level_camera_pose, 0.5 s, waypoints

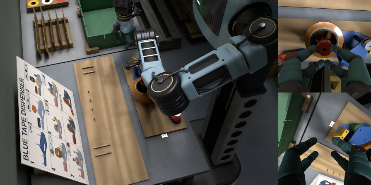R -65 932 985, 0 100 0, 71 0 -71, 32, tips 19 -24 131, 19 24 131, -19 23 131, -19 -23 131. L 32 964 806, 8 100 3, -29 0 96, 27, tips 19 21 131, 19 -22 131, -19 -6 126, -19 6 126. Base. Camera 1063, -1 79 61, 100 1 0
R484733496500600500571500429032t500500500i500500500m500500500r500500500 L508741452508600503471500596027t500500500i500500500m500500500r500500500 B500500500

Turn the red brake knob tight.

R484733496500600500571500429031 L506741447505600493581500559013t500488496i500520493m500503498r500498499
